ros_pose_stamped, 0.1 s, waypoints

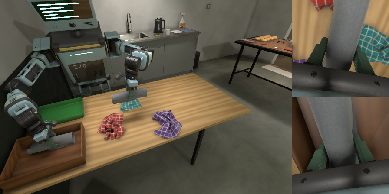R 630 -242 29, 0 20 -98, 100 0 1, 49. L 585 221 191, -1 -21 -98, -100 0 1, 49. Base. Camera 1278 91 681, -76 26 -59, 35 94 -4
right_pose: {position: {x: 0.6298, y: -0.2419, z: 0.0289}, orientation: {x: -0.703, y: -0.704, z: -0.074, w: 0.070}}
right_gripper: {position: 0.0490}
left_pose: {position: {x: 0.5850, y: 0.2213, z: 0.1912}, orientation: {x: 0.703, y: -0.703, z: 0.073, w: 0.080}}
left_gripper: {position: 0.0491}
base: {forward: 0.0000, left: 0.0000, turn_left: 0.000}

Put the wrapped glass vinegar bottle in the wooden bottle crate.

right_pose: {position: {x: 0.6304, y: -0.2455, z: 0.0300}, orientation: {x: -0.705, y: -0.702, z: -0.075, w: 0.071}}
right_gripper: {position: 0.0590}
left_pose: {position: {x: 0.5852, y: 0.2196, z: 0.1917}, orientation: {x: 0.703, y: -0.703, z: 0.072, w: 0.079}}
left_gripper: {position: 0.0393}
base: {forward: -0.0004, left: 0.0006, turn_left: 0.000}
